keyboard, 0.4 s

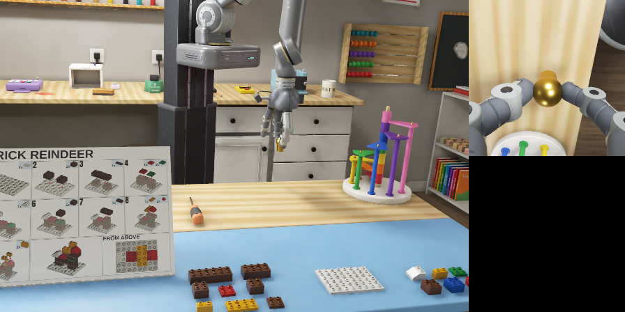R 173 405 1553, 0 100 0, -23 0 97, 25, tips 0 -25 175, 30 99 175, 0 24 177, -30 98 176. Base. Camera 1311, 1 29 96, 100 -5 0

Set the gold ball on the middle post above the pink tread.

> d95 r49 w11 x15
